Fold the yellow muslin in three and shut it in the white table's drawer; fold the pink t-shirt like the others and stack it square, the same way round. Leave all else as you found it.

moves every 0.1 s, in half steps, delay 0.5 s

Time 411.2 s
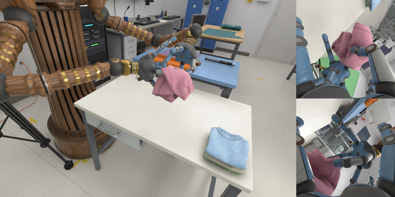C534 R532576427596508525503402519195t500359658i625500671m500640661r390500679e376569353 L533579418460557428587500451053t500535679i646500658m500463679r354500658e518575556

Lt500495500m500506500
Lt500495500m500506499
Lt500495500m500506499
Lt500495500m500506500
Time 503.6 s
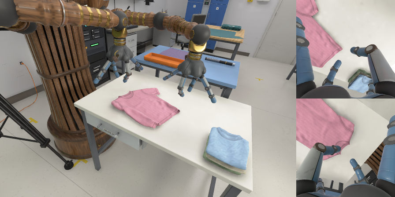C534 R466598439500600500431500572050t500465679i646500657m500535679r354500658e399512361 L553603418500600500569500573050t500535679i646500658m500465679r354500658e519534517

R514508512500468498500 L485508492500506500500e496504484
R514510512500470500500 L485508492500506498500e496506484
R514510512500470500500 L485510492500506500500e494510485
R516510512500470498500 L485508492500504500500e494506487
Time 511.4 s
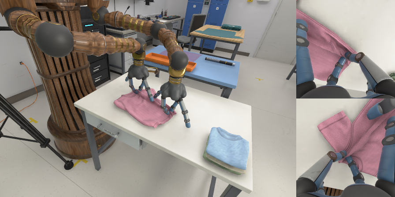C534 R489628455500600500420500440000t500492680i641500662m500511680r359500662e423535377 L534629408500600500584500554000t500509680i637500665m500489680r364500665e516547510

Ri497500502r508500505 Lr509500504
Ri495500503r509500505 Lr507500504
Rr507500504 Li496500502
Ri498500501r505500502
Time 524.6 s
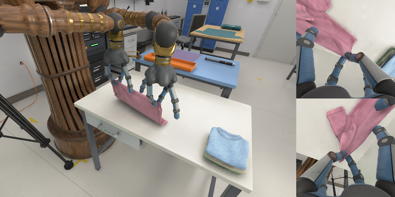C534 R463599428499600498427498431000t500492680i615500677m500511680r384500677e392519356 L514599386498600498577503563000t500509680i616500677m500489680r384500677e507532492

R513508520489500508500 L515512520489500510500e515522536
R513512518489500510500 L513512518489500510500
R510514517489500510500m500459468 L510514517489500510500
R510512515489500508500 L510514515489500510500
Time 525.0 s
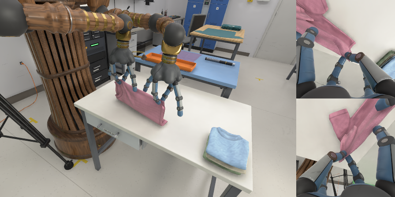C534 R467600434493599491428489431000t500492680i615500677m500511680r384500677e404517363 L518600392492599491577512563000t500509680i616500677m500489680r384500677e512536502

R508516513487500508500 L510514515489500510500
R510516513489500508500 L508514513489500510500
R510516515489500508500 L510516515489500508500
R510516515489500508500 L510516515489500508500m500540469
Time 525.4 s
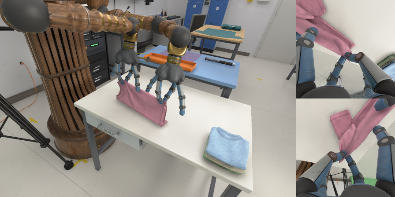C534 R470603438486598483429478433000t500492680i615500677m500511680r384500677e415516371 L522603396485597483576522561000t500509680i616500677m500489680r384500677e516540511

R508516515489500508500 L510516515489500510500
R508516515489498510500 L508518513489500510500
R508518513489498510500e534500546 L510516513489498508500
R508518513489500508500e533492550 L508516513489498510500e501528522
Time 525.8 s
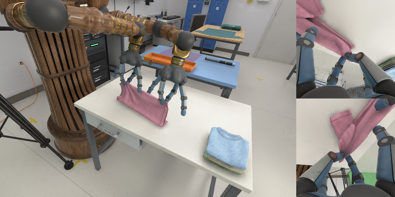C534 R473607440479595475431468435000t500492680i615500677m500511681r384500677e423517379 L524607398479594475574533559000t500509679i616500677m500489680r384500677e519547519

R510518513489500508500e533496550 L508516515489500510500
R510518513489500508500e533504550 L508520513489500508500
R510520513489500508500e531502552 L510520513489500508500
R508522515489500508500e530500554 L510522515489500510500
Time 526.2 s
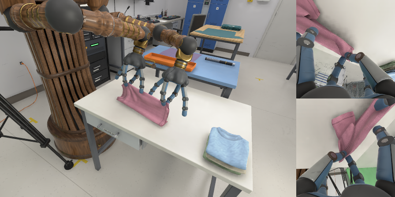C534 R475610443473590467434458438000t500492680i615500677m500512681r384500677e431519388 L526611401473590467571542556000t500508679i616500677m500488680r384500677e520554526

R510522517491500507500e530510554 L510522517489500510500
R513524518491500507500 L513524518489500510500
R513526518489500508500 L515526518491500507500
R515524518491498507500 L515524520491500507500
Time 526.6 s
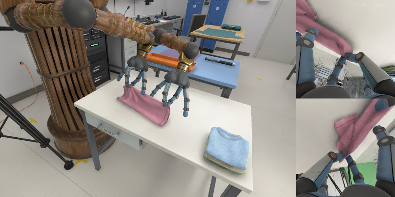C534 R477615446467585459437448442000t500492680i615500677m500512681r384500677e439518399 L529615404467585459568551553000t500508679i616500677m500488680r384500677e520561532

R515518518493498505500 L513520520491500507500
R513512518494500503500 L513514518
R510508517 L512508516
R508504513 L508502511
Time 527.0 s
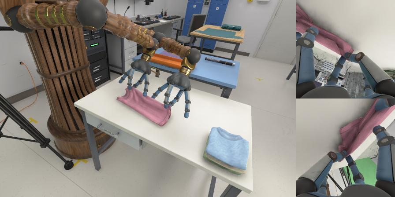C534 R480620449461579453441439447000t500493680i615500677m500512681r384500677e445520411 L531620407461579453564560548000t500508679i616500677m500488680r384500677e518569537

R503502508 L503500508
R501500504
hold
hold
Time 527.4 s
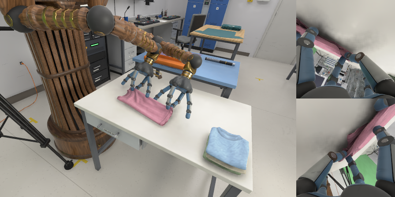C534 R483624453457574448444433451000t500493680i615500677m500512681r384500677e450526421 L535625412457574448561566544000t500508679i616500677m500488680r384500677e517575541

hold
hold
hold
R498498498 L497498496
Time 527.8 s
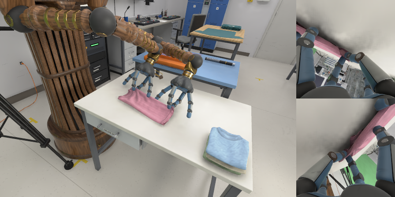C534 R485625455457574448444433451000t500493680i615500677m500512681r384500677e450527424 L536625414457574448561566544000t500508679i616500677m500488680r384500677e517575542

hold
R496498499
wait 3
Rt500529480 L496498501t500473481m500540469
Rt500522484i506500497m500466475r494500497 Lt500480486i505500497m500533476r495500497
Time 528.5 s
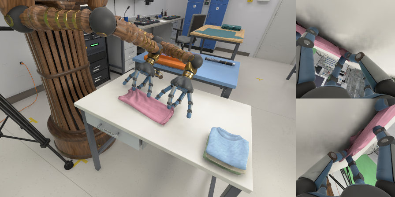C534 R485625455458574448444434451000t500493680i615500677m500512681r384500677e450527423 L536625413457574448561566544000t500508679i616500677m500488680r384500677e517575542

Rt500505493i516500491m500486488r481500490 Lt500496494i518500490m500513489r483500491
Rt500489499i523500487m500505497r480500488 Lt500510499i521500488m500495497r477500486
Rt500487500i519500488m500510499r484500489 Lt500512500i517500489m500491499r479500486
Rt500486501i514500489m500511501r486500489 Lt500513502i514500490m500488501r487500490
Rt500494501i509500493m500507502 Lt500506501i510500492m500493502r492500493
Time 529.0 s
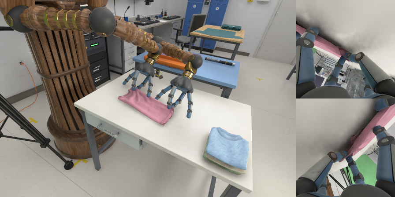C534 R485625455458574448444434451000t500493680i615500677m500512681r384500677e450527423 L536625413457574448561566544000t500508679i616500677m500488680r384500677e517575542

Rt500499500r493500495 Lt500501501m500498501
Rt500502500
Rm500499500 Lt500499500i503500497
hold
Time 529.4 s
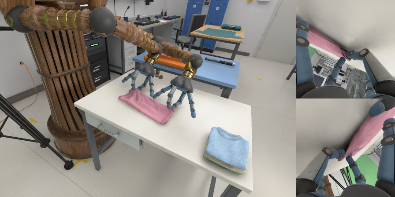C534 R485625455458574448444434451016t500482679i639500664m500517678r363500665e450527423 L536625413457574448561566544016t500518678i637500664m500483678r360500663e517575542

Li505500496
hold
Li502500498
hold
hold
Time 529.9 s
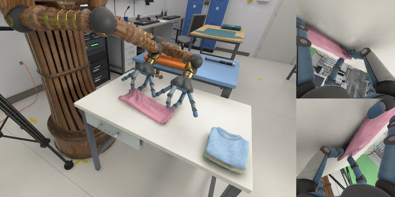C534 R485625455458574448444434451022t500479679i646500658m500521679r354500657e450527423 L536625413457574448561566544023t500521679i643500661m500479679r354500658e517575542

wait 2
R500496502 L500496502
R503492504 L503492504
R505486507 L505486509
R506482511 L506480511
R508478515 L508478513e506484503
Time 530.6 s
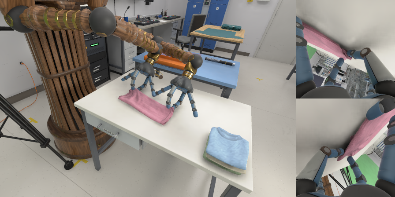C534 R485625455458574448444434451022t500479679i646500658m500521679r354500658e450527423 L536625413457574448561566544022t500521679i646500658m500479679r354500658e517575542

R510476515e505484525 L510476515
R510476515e507474533 L510476517
R510476515e504482526 L510476515
R510476515e502494518 L510476515
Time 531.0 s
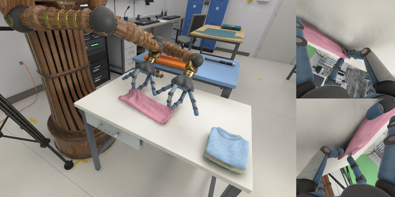C534 R486623457458574448444434451022t500479679i646500658m500521679r354500658e451526424 L537623415457574448561566544022t500521679i646500658m500479679r354500658e517575543

R510476513e505494522 L510476515
R510478513e502496518 L510478513
R508480513 L508480511
R503486510 L505486509
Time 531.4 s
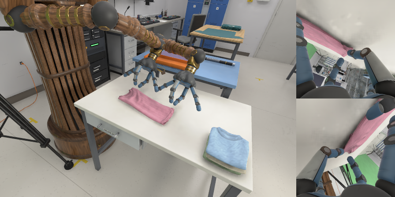C534 R489618460458574448444433451022t500479679i646500658m500521679r354500658e451522429 L540619418457574448561566544022t500521679i646500658m500479679r354500658e518572545

R503490506 L503488506
hold
L498496500
hold
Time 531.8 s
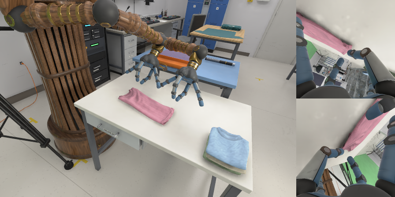C534 R491614463458574448444434451022t500479679i646500658m500521679r354500658e452519433 L543614421457574448561566544022t500521679i646500658m500479679r354500658e519569547

hold
R496496499502498500500t500494500m500506500 L500494502t500505500m500494500
R495492495504496499500t500489500m500511500 L506492503502498498500t500511500m500489500
R495488491506492499500t500489500m500511500 L513486506506496497500t500511500m500489500
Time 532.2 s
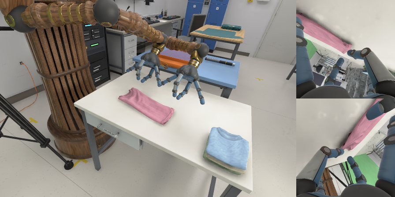C534 R492612464458574448444434451022t500479679i646500658m500521679r354500658e452519434 L544612422457574448561566544022t500521679i646500658m500479679r354500658e520568548

R494484489510488499500 L518480512508494497500
R494478483512486498500 L524474515507494495500t500502500
R491476479514482500500 L529472518509494493500
R491476477516480500500 L529470520511492492500
R493476475516480500500 L529470520513490492500e510458497
R492476473518478500500 L527468521513490492500e508458499
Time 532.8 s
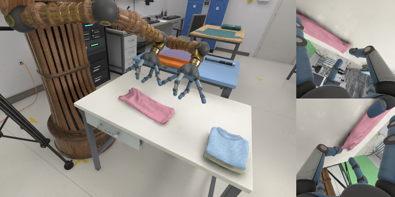C534 R492611463460576449445435447040t500470679i646500658m500529679r354500658e451517432 L546611423459576449561564546041t500531679i646500658m500471679r354500658e520566548

R494478471518478500500 L525470523513490492500e506464499
R494482471518478500500 L521476523513490492500e506466499
R492484471518478500500 L517480522513490492500
R494486471518478500500 L515484520513490492500
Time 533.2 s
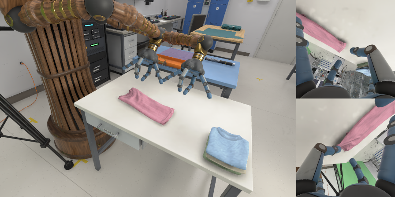C534 R491607459467581452453442434046t500467679i646500658m500532679r354500658e448511422 L553606427465581452561558554046t500533679i646500658m500467679r354500658e522560549

R494488469518478500500 L511488519513490494500
R494492469518476500500 L509494519514484496500
R494496469518476500500 L503496522512478498500
R495498466516474500500 L499496524512476500500
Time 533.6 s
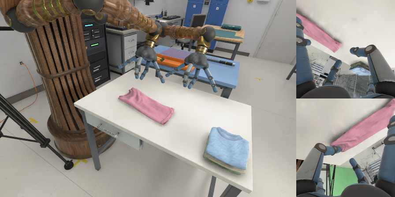C534 R491602453475587458467452419046t500467679i646500658m500532679r354500658e441505410 L559600433473587458559549564046t500533679i646500658m500467679r354500658e524551551

R495500466512472500500 L495496525514476500500
R497504464512472500500 L491498525514476500500e501478510
R497506460512470500500 L488498528512474502500
R498506458512470500500 L484496528512474502500
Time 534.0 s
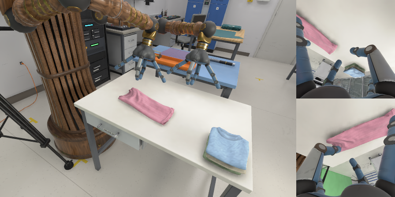C534 R490600447482593467483464408046t500467679i646500658m500532679r354500658e434503398 L562598437481592465554540574046t500533679i646500658m500467679r354500658e524546552

R498508458510470501500 L481496527514476500500
R500510458510470501500 L479498525514476500500
R501512460512470500500 L477498525514476502500
R501514462512472500500 L477498523514476502500
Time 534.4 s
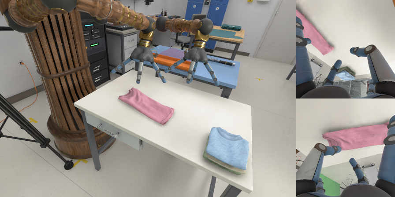C534 R490601440488596474503474403046t500467679i646500658m500532679r354500658e427504387 L562598443487595471538532587046t500533679i646500658m500467679r354500658e525542556

R501514462512472498500 L476498519512476502500
R501514464512470498500 L476498515510476503500e500484500
R499516466510470501500 L476498513510476501500e500486498
R500516470510470501500 L474500514508478501500e500494502
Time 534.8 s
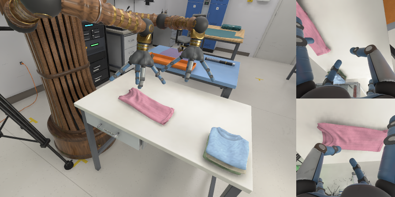C534 R490603430493598480527483405046t500467679i646500658m500532679r354500658e419507378 L559598449491597478520523595046t500533679i646500658m500467679r354500658e525539561

R500518474512470500500 L473502512504480501500
R499520480510476499500 L473504512504482501500
R500522484506480497500 L473508512504482501500
R500522486504482497500 L475508509504482501500
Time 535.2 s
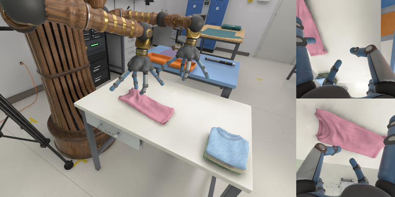C534 R491607422496599488548492413046t500467679i646500658m500532679r354500658e412512370 L554598454493599486500514599046t500533679i646500658m500467679r354500658e525536563

R498522486504484497500 L475506507504482501500
R499522490504488497500 L477506507502486500500
R499518494504490497500 L482504504502490500500
R497512496502494498500 L486502504502492502500
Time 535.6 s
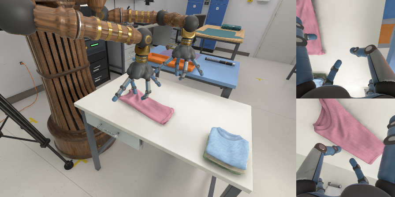C534 R492611417498600496567499425046t500467679i646500658m500532679r354500658e407517365 L549599457495599490484509598046t500533679i646500658m500467679r354500658e524534565

R497508496 L490500501
R498502498500498500500 L494500501500498500500
L498498500
hold
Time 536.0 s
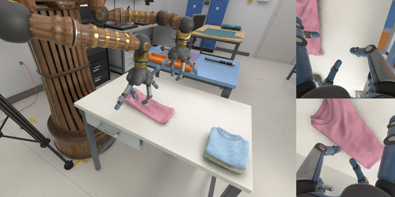C534 R492616414499600499575500434046t500467679i646500658m500532679r354500658e405522363 L544601459496600491471507595046t500533679i646500658m500467679r354500658e524535567

hold
R498502500
R498508500
R498512500
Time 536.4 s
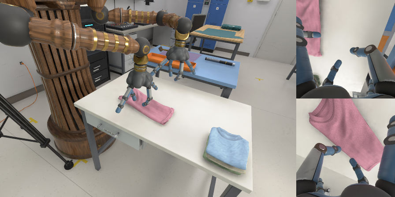C534 R493618413500600500578500437046t500467679i646500658m500532679r354500658e405523362 L542602460496600492467506594046t500533679i646500658m500467679r354500658e524535568

R498516500
R498518502
R498518502
R498518500
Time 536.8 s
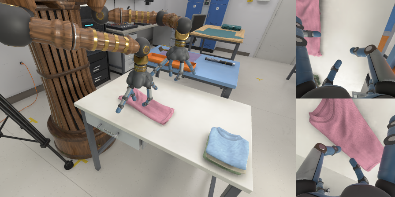C534 R493619413500600500578500437046t500467679i646500658m500532679r354500658e405524362 L542602460496600492466506594046t500533679i646500658m500467679r354500658e524535568

R498518500
R498518500
R498516500
R498512500
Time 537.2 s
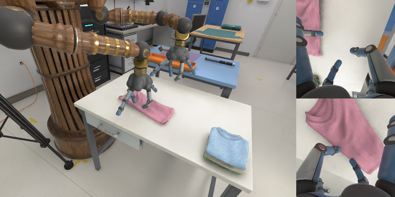C534 R493623414500600500578500437046t500467679i646500658m500532679r354500658e405526362 L542602460496600492466506594046t500533679i646500658m500467679r354500658e524535568

R498508502
hold
R498504500
hold
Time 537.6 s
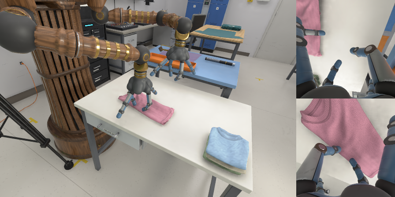C534 R493627414500600500578500437046t500467679i646500658m500532679r354500658e406528363 L542602460496600492466506594046t500533679i646500658m500467679r354500658e524535568

Rt500499501m500502501
Rt500501501m500498501
Rt500504501m500496501
Rt500504500m500495500
Rt500505500m500495500
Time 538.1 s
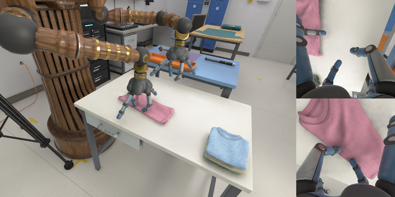C534 R493628414500600500578500437045t500468678i646500658m500532678r354500658e406529363 L542602460496600492466506594046t500533679i646500658m500467679r354500658e524536568

Rt500505500m500495500
Rm500496500
Rt500504500m500496500
Rt500504500m500496500
Rt500504501m500496501
Rt500503501m500496501
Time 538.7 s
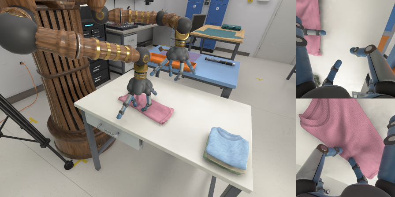C534 R493628414500600500578500437034t500473678i646500658m500527679r354500658e406529363 L542602460496600492466506594046t500533679i646500658m500467679r354500658e524536568

Rt500504501m500496501
Rt500505500m500495500
Rt500505500m500494500
Rt500505500m500494500
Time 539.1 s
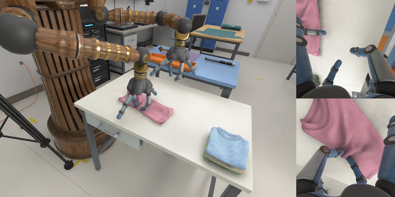C534 R493628414500600500578500437023t500479678i646500658m500521678r354500658e406529363 L542602460496600492466506594046t500533679i646500658m500467679r354500658e524536568

Rt500501500m500498499
Rt500510494i497500502m500485491r502500502
Rt500520487i494500505m500471480r505500505
Rt500526483i492500506m500464473r508500507
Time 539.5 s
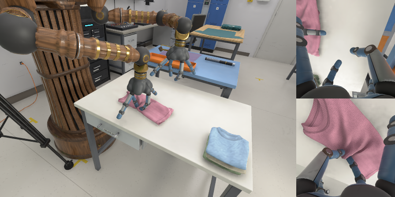C534 R493628414500600500578500437013t500484679i646500658m500517679r354500658e406529363 L542602460496600492466506594046t500533679i646500658m500467679r354500658e524536568

Ri492500506r508500507
Ri492500506r508500506
Rt500524483i492500505r508500506
Ri492500505r507500505
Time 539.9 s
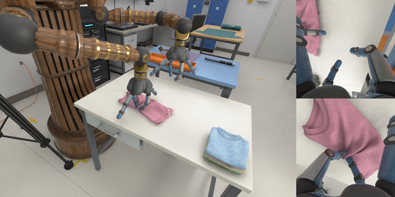C534 R493628414500600500578500437004t500488678i645500658m500512678r354500658e406529363 L542602460496600492466506594046t500533679i646500658m500467679r354500658e524536568

Ri492500505r507500504
Ri492500505r503500502
Ri491500505r503500502
Ri491500504r505500503
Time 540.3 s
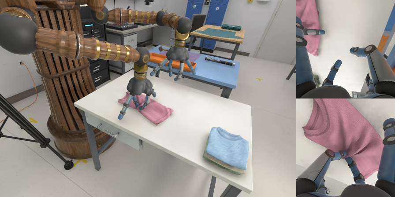C534 R493629414500600500578500437001t500490678i636500666m500511678r364500666e406529363 L542602460496600492466506594046t500533679i646500658m500467679r354500658e524536568

Ri493500504r503500502
R498500498504500499500
R498496498508500501500r501500500
R498490498512502502500r500500499
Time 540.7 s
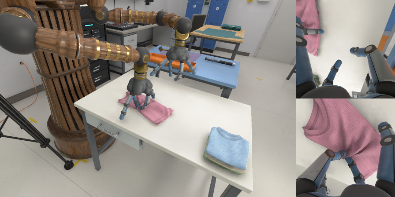C534 R493629414500600500578500437001t500490678i626500672m500511678r372500671e406529363 L542602460496600492466506594046t500533679i646500658m500467679r354500658e524536568

R498484498516502502500i499500500r500500499
R498482498518502502500r504500502
R499480496519502504500r507500503
R499480496517500504500
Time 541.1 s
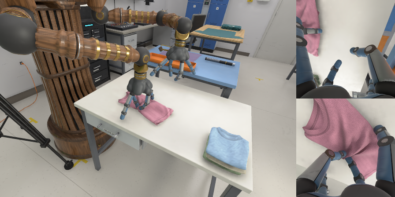C534 R493628414500600501578501437001t500490678i617500677m500511678r375500673e406530362 L542602460496600492466506594046t500533679i646500658m500467679r354500658e524536568

R498482498517500504500r505500502
R498488498514502502500
R498490500510502501500
R498494500504500501500
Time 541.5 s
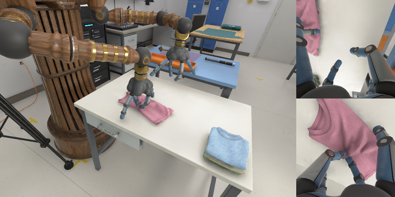C534 R493626414498599512577509437001t500490678i615500677m500510678r376500673e403532360 L542602460496600492466506594046t500533679i646500658m500467679r354500658e524535568

hold
hold
hold
Ri497500500r505500502
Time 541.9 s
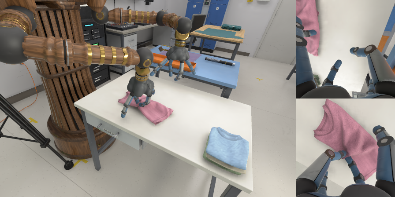C534 R493622414496597524576519438001t500490678i615500677m500510678r383500676e400536359 L542602460496600492466506594046t500533679i646500658m500467679r354500658e524535568

Ri490500504r510500503
Ri484500505r516500506
Ri484500505r516500505
Ri484500504r516500504
Ri484500503r516500504
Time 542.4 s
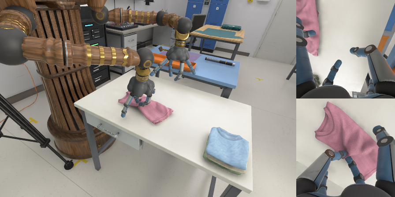C534 R493621414495596526576521438001t500490678i615500677m500510677r384500677e400536359 L542602460496600492466506594046t500533679i646500658m500467679r354500658e524535568

Ri484500503r516500503
Ri484500502r516500502
Ri484500501r516500501
Ri484500501r516500501
